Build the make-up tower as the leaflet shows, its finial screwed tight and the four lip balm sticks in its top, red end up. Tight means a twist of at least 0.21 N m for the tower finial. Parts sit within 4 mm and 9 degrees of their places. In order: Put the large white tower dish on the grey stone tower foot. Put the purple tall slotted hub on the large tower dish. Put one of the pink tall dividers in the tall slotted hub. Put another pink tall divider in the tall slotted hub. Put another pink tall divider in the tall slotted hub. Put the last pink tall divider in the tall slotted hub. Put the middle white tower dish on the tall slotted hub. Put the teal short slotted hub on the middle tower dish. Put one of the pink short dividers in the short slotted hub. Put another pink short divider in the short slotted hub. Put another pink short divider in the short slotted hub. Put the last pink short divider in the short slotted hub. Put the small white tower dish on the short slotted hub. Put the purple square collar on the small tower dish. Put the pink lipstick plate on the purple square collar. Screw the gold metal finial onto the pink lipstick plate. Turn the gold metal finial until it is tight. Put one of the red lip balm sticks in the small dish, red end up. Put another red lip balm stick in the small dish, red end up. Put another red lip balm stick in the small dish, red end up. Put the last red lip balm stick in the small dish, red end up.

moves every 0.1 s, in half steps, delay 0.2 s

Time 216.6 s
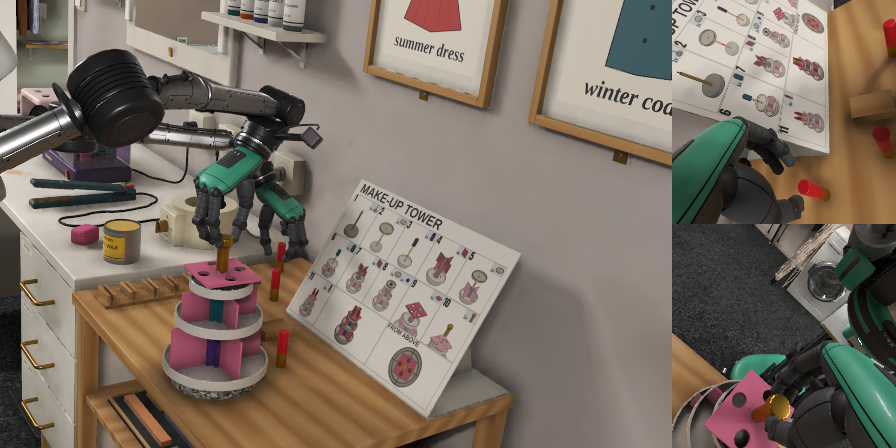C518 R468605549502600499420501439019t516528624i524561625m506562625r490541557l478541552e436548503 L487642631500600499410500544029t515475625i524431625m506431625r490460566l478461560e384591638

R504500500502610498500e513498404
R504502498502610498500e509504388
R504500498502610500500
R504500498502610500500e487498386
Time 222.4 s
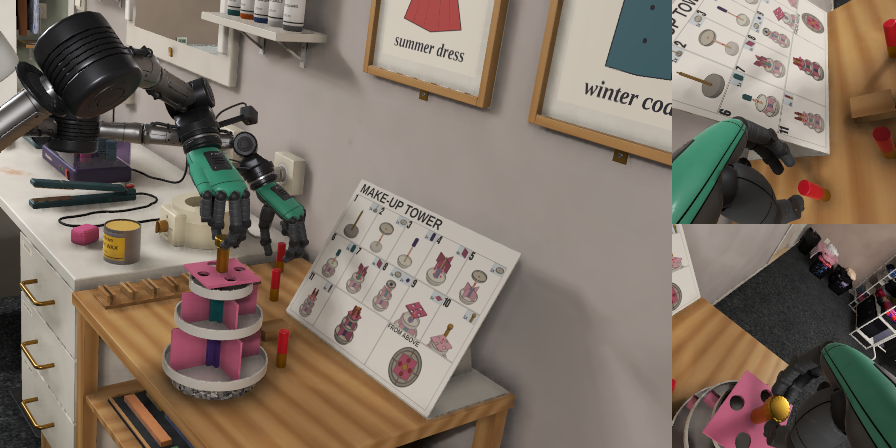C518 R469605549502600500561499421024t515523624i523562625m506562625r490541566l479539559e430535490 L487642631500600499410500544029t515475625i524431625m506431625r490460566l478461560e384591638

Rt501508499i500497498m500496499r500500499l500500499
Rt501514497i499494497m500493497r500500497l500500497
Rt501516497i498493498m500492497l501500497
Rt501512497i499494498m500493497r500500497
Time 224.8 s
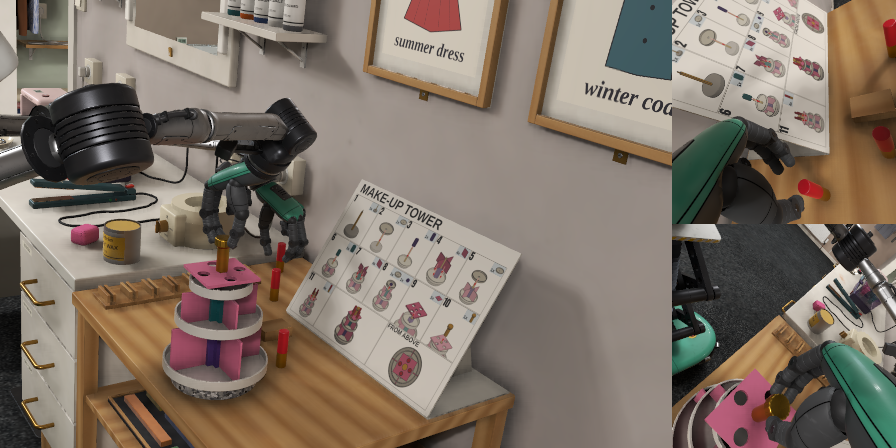C518 R468606549500600498435502576019t515528624i524562625m506562626r490542556l478542551e440550470 L487642631500600499410500544029t515475625i524431625m506431625r490460566l478461560e384591638

R502500496502600498500e458476437
R500500496502580498500t502513496i498491497m500490495r500501499e465476459
R500500496502556498500e477484477
R500500496502528498500
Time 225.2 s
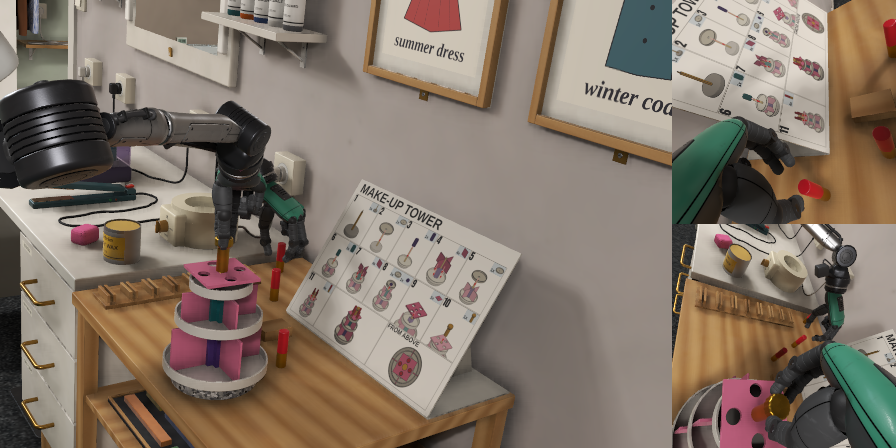C518 R469605549499600499504501600019t515528624i524562625m506562626r490542556l478542551e433547453 L487642631500600499410500544029t515475625i524431625m506431625r490460566l478461560e384591638

hold
hold
R500500496500494498500t502512497i498492498m499491497
R500500496500488498500t501506499i499496499m500496499
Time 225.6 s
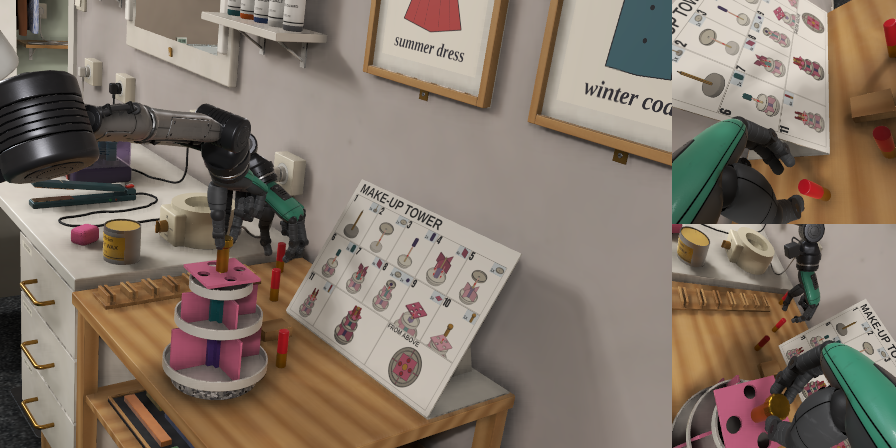C518 R469605549499600500523500597019t515528624i524562625m506562625r490543556l478542551e430545450 L487642631500600499410500544029t515475625i524431625m506431625r490460566l478461560e384591638

R500500496498470498500t499500500i500501500m500501500
R500500498498448498500t499499500
R500502498500422498500t499498500i500501500m500501500
R500502498500402500500t500497500i500501500m500502500
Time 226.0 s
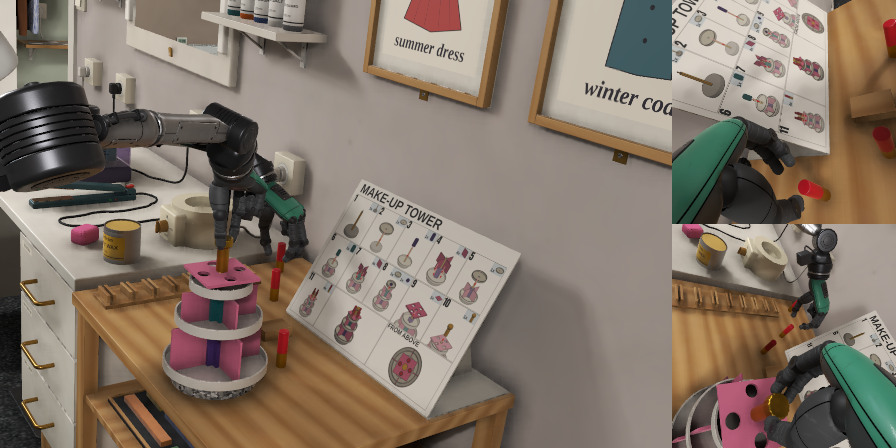C518 R469605549500600500508500600021t516527624i524564626m506563626r490543556l478542551e431547450 L487642631500600499410500544029t515475625i524431625m506431625r490460566l478461560e384591638

R498500498500394500500t500496500i500502500m500504500
R498500500500392500500t500494500i499507499m500509499r500498504l500498504
R500500500500392500500t500497500i499508499m500509499l500499503
R500500500498394500500i499505500m500505500r500498507l501498506e521512605
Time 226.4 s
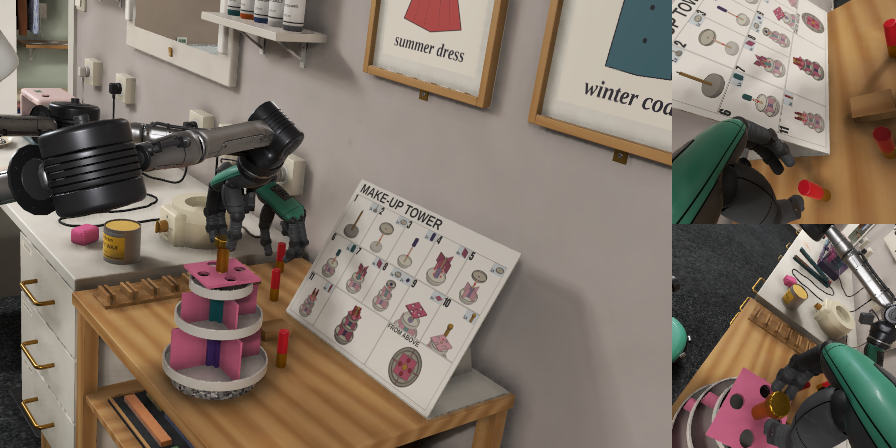C518 R469606549501600500441501581028t515524624i525567626m506567626r490543556l478542551e440556460 L487642631500600499410500544029t515475625i524431625m506431625r490460566l478461560e384591638

R500500500498394500500i500501500l501499503
R498498502498396500500m500499500r500500504l500500502
R498498502498406498500t500500501m500499500r500500502l500500502e495498584
R498500500498416498500m500499500r500500502e476466575
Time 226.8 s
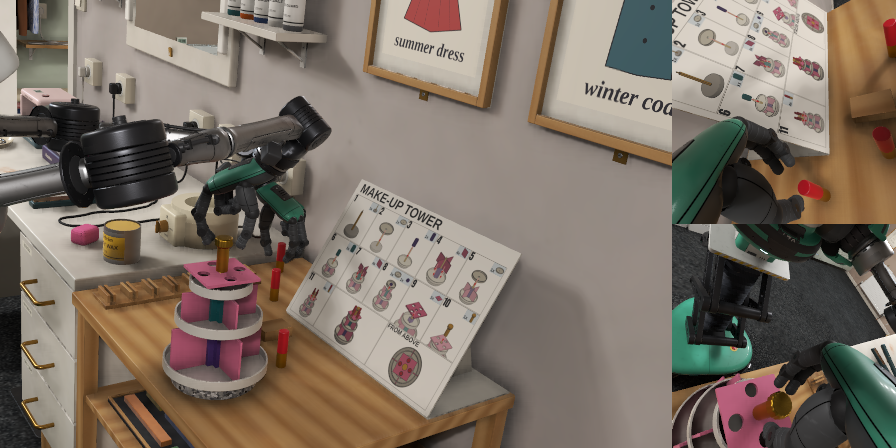C518 R469606549500600500401500515037t515521624i524573625m506574625r490540563l479539556e445560480 L487642631500600499410500544029t515475625i524431625m506431625r490460566l478461560e384591638

R500500500498418498500r500500502e456430581
R500498500498410498500l500500502e440420582
R500494498498400496500e450438562
R500496498498394498500l501500501
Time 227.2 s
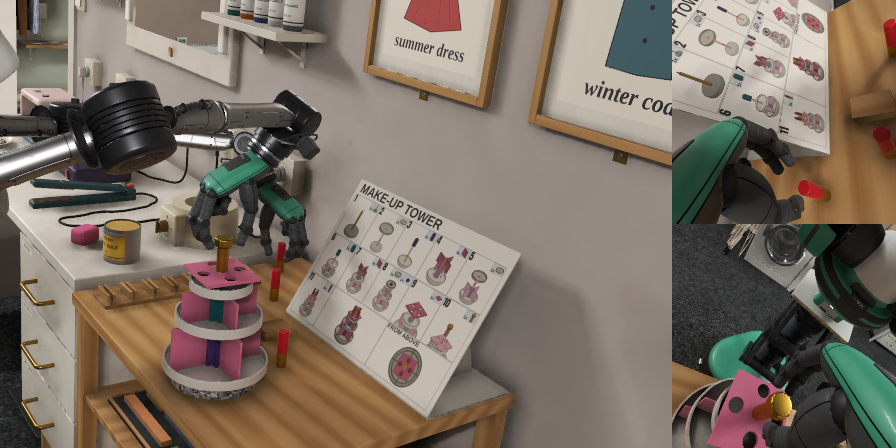C518 R469606549500600500412501452036t515521625i524572625m506573625r490540565l478539558e441554497 L487642631499600499410500544029t515475625i524431625m506431625r490460566l478461560e384591638

R502500496498392498500
R502500498500392498500
R502498500500394498500
R500498502500394498500
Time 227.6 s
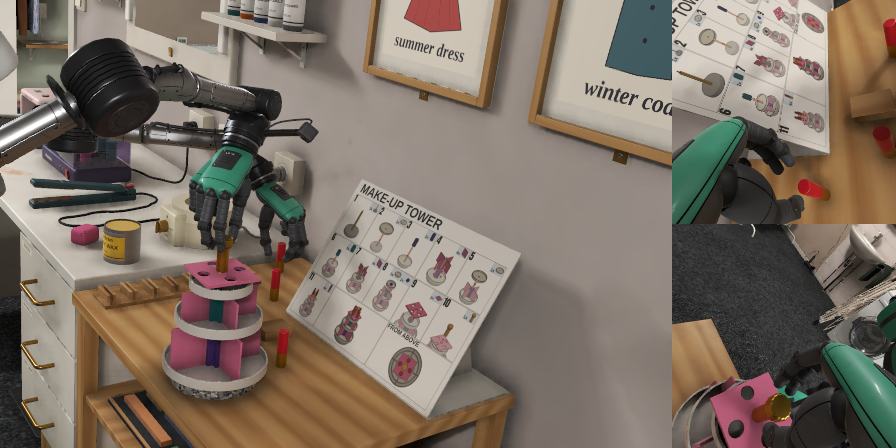C518 R469606549501600500471500404036t515521625i524572625m506572625r490541566l479539560e433544505 L487642631499600499410500544029t515475625i524431625m506431625r490460566l478461560e384591638

R498498500500398500500
R498498500500416500500
R500498500500442498500
R500500500500470498500e493490482
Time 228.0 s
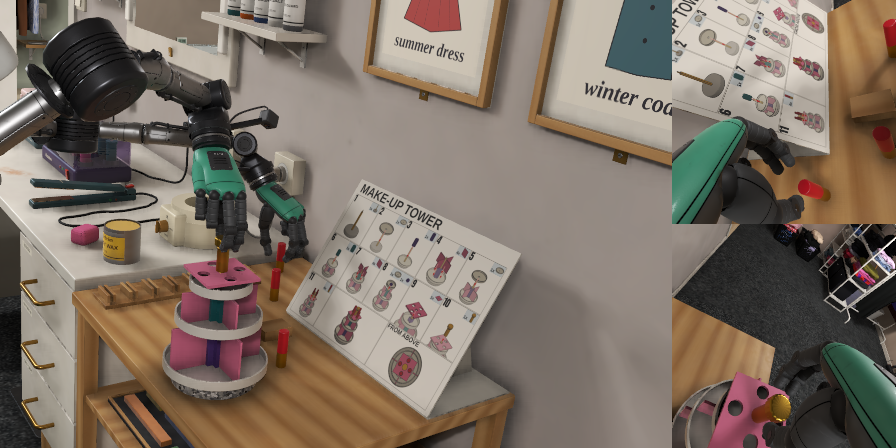C518 R469605549501600500545500411036t515521625i524572625m506572625r490541566l479539559e431537495 L487642631500600499410500544029t515475625i524431625m506431625r490460566l478461560e384591638

hold
hold
hold
Rt500505500i500496500m500496500
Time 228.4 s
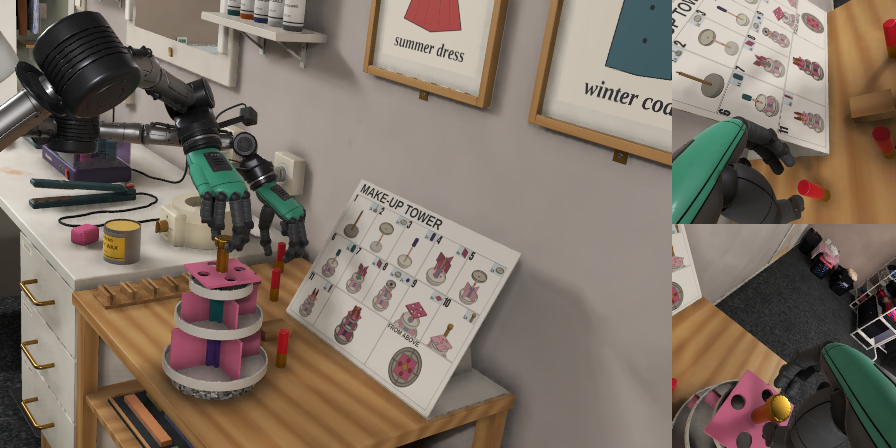C518 R469605549501600500561499421036t515521625i524572625m506572625r490541566l479539559e430535490 L487642631500600499410500544029t515475625i524431625m506431625r490460566l478461560e384591638

Rt500506500i500495500m500495500
Rt500506500m500495500
Rt500501500i500495500m500495500
Ri500495500m500495500
Ri500495500m500495500
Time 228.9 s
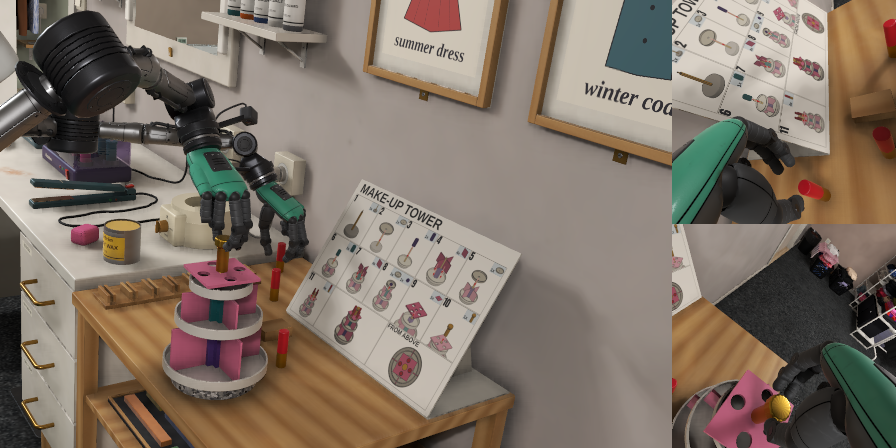C518 R469605549502600500561499421028t515526625i524568625m506568625r490541566l479539559e430535490 L487642631500600499410500544029t515475625i524431625m506431625r490460566l478461560e384591638

Ri500495500m500495500
Ri500495500m500495500
Ri500495500m500500499
Rt500508498i499498499m500498498
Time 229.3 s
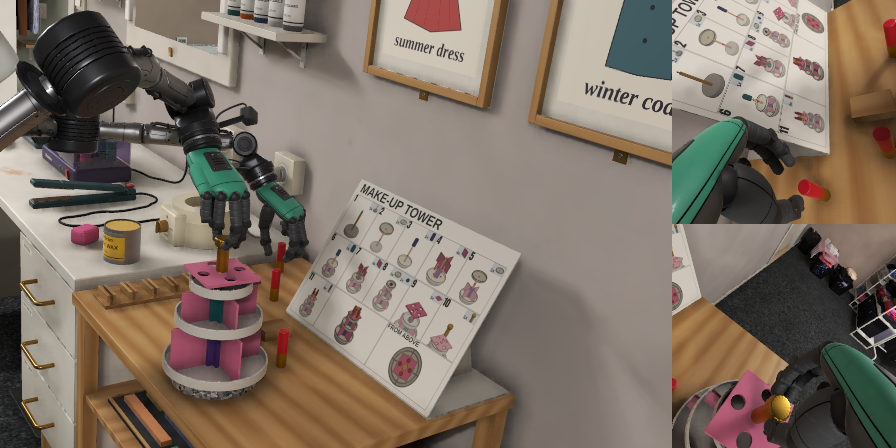C518 R469605549502600500561499421023t515525625i524562625m506563626r490541566l479539559e430535490 L487642631500600499410500544029t515475625i524431625m506431625r490460566l478461560e384591638

Rt501515496i499496498m500495497r500500498l500500498
Rt501517496i498495498m500493498r500500497
R498498500500508500500t501513497l501500497
R498498500500530500500i499494498r500500497
R500500500500556500500r500500497l501500498
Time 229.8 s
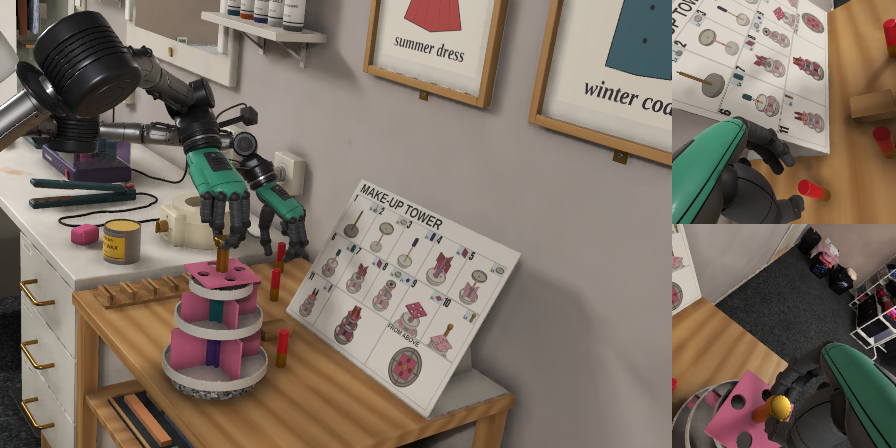C518 R469605549502600500561499421020t515527624i524561625m506562625r490540564l479539558e430535490 L487642631500600499410500544029t515475625i524431625m506431625r490460566l478461560e384591638

R500500500500582500500t501513497l500500498
R500500500502600500500t501514496r500500497l500500498
R500500500502606500500t502516496i499493498m499492497l500500498e511534544
R500500500500608500500t503517495i498492497m499491496r500501497l500501498
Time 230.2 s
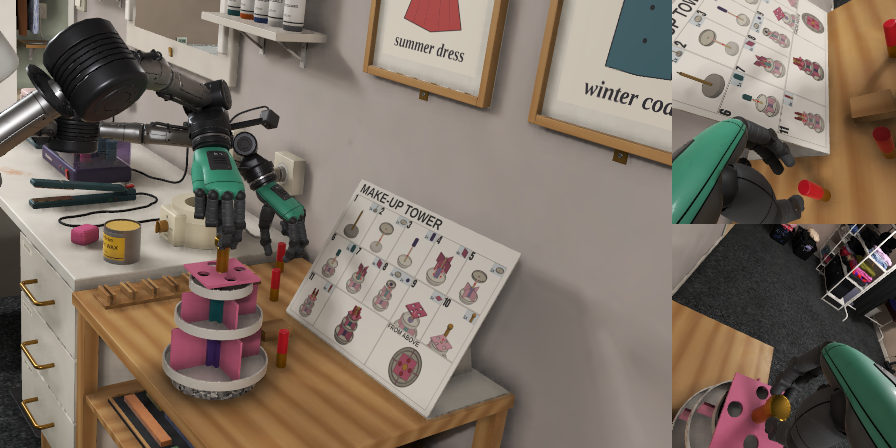C518 R469605549502600500527499404020t515527624i524561625m507562625r490540561l479539555e431538497 L487642631500600499410500544029t515475625i524431625m506431625r490460566l478461560e384591638

R500500500500608500500l500501498e513530522
R500500500502608500500r500501498l500501498
R500498500502608500500r500501498e527530475
R502500500502608500500e538540447
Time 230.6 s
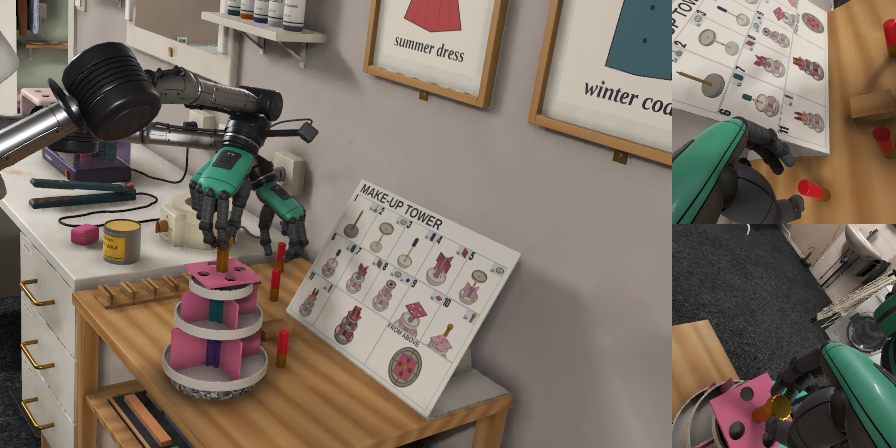C518 R468605549502600499450500413019t515528624i524561625m506562625r490541558l479540553e434545505 L487642631500600499410500544029t515475625i524431625m506431625r490460566l478461560e384591638

R502500500502608500500
R502498500502610500500t501516495i499491497m500490496r499502499l500501499
R502498500502610498500e509492408
R502500498502610498500e507500390
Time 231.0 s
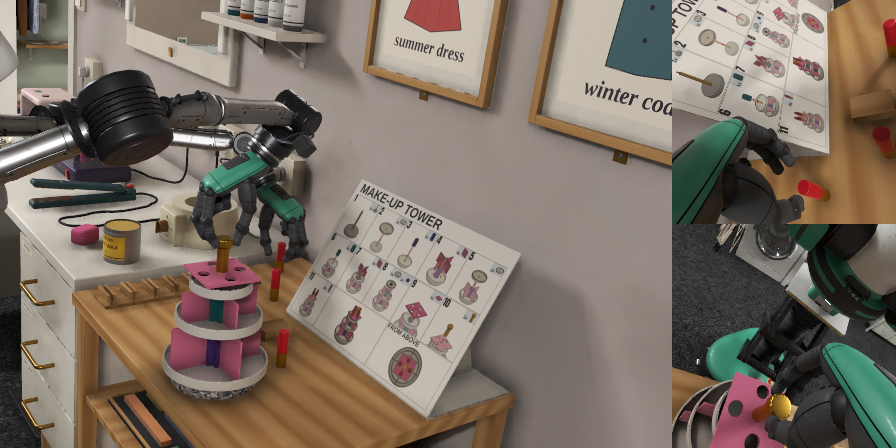C518 R468606549501600499403501475019t515528624i523562625m506562625r490542556l478541551e440552496 L487642631500600499410500544029t515475625i524431625m506431625r490460566l478461560e384591638

R504498498502608498500e499502386
R504498498502608498500
R502500498504610498500e475494389
R502500496504610498500e471500397
